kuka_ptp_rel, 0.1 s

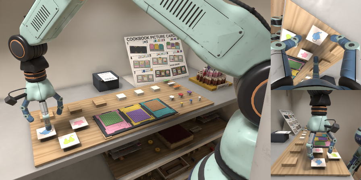R joints -22 44 81 -4 49 40, 529 220 83, -1 -1 -100, 97 -26 0, 88, tips 0 -51 146, 45 26 146, -45 26 147. Torso joints 280. Base. Camera -57 387 460, 62 -65 -44, -71 -70 2

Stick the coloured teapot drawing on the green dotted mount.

PTP_REL {A1 -0.06, A2 0.60, A3 -0.22, A4 -0.03, A5 -0.38, A6 0.10}
GRIP(87.7)
